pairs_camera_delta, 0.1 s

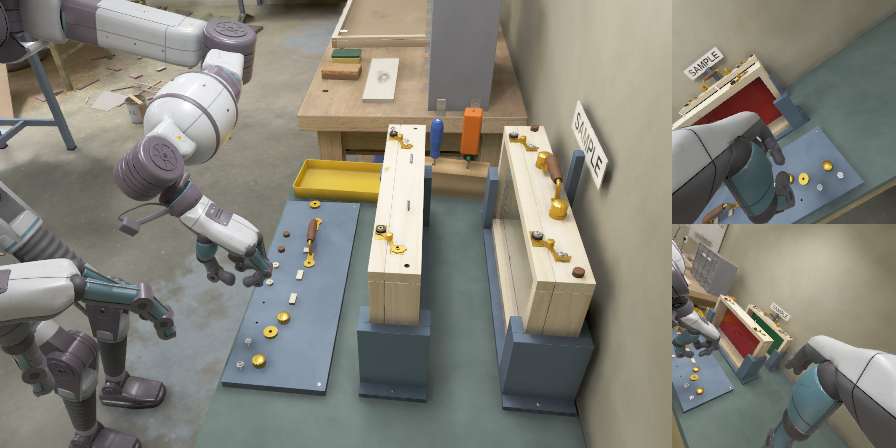R -253 134 564, 33 67 67, 88 -48 4, 119, tips 21 -14 152, 30 130 154, 6 130 155. L -169 105 929, 6 78 62, -99 -4 15, 3, tips 24 -41 133, 26 -75 135, 9 -54 93. Base. Camera 783, -6 -78 -62

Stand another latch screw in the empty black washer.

R: position x=+0 y=+0 z=+0 thumb thumb_x=+0 thumb_y=+0 thumb_z=+0 | L: position x=+4 y=+44 z=+31 rotation rx=-0.3 ry=+0.1 rz=-0.1 grip=-1 thumb thumb_x=+0 thumb_y=+0 thumb_z=+0 index index_x=+0 index_y=-1 index_z=+0 middle middle_x=-1 middle_y=+0 middle_z=+0 | base forward=+0 left=+0 turn_left=+0.0
